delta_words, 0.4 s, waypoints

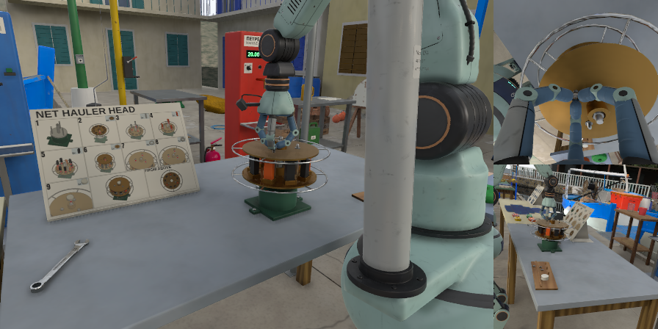R 77 217 801, 0 100 0, 28 0 96, 10, tips 0 -13 132, 11 6 132, -11 6 132. Base. Camera 403, 1 31 95, 100 -2 0

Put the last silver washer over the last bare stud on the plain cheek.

R down 9 close 10t500502498i496498498m504498497
